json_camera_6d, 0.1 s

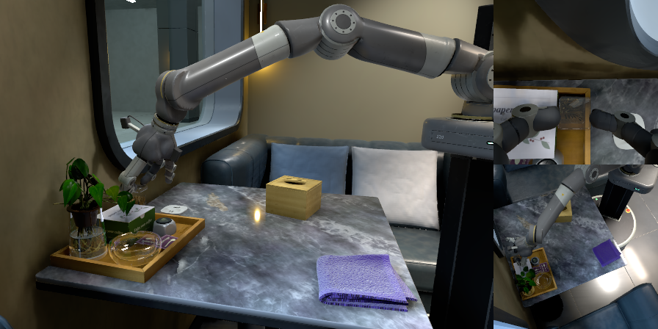R -277 55 903, -46 80 40, 31 -28 91, 32, tips 0 -29 158, 30 108 169, 0 26 160, -30 109 169. Camera 354, 1 -98 -21
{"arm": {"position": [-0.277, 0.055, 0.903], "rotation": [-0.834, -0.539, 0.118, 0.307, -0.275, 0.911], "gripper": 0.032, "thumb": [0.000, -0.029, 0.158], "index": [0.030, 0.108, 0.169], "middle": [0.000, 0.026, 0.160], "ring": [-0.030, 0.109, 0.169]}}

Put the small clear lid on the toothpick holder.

{"arm": {"position": [-0.280, 0.062, 0.903], "rotation": [-0.829, -0.547, 0.113, 0.305, -0.273, 0.912], "gripper": 0.017, "thumb": [0.000, -0.026, 0.157], "index": [0.030, 0.103, 0.173], "middle": [0.000, 0.021, 0.158], "ring": [-0.030, 0.105, 0.171]}}
